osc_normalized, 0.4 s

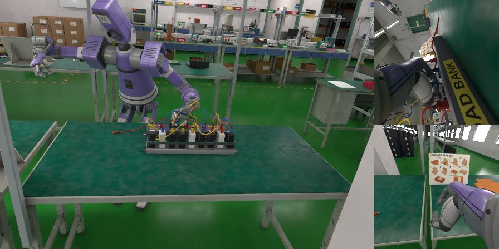R 417 -300 264, -1 49 -87, 100 -2 -1, 9, tips 18 30 106, 18 64 108, 7 43 74, -10 40 66. L 321 428 61, 87 32 -38, -39 91 -12, 1, tips 16 -35 106, 18 -57 109, 6 -45 63, -10 -43 55. Base. Camera 1675 766 692, -89 -19 -40, -24 97 7

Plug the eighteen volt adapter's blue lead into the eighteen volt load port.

[0.000, 0.000, 0.000, 0.000, 0.000, 0.000, 0.82, 0.000, 0.000, 0.000, 0.000, 0.000, 0.000, 0.000, 0.000, 0.000, 0.000, 0.000, 0.000, 0.000, -0.002, -0.026, 0.000, 0.000, 0.000, 1.00, 0.000, 0.000, 0.000, 0.000, 0.000, 0.000, 0.000, 0.000, 0.000, 0.000, 0.000, 0.000, 0.000, 0.000, 0.000]
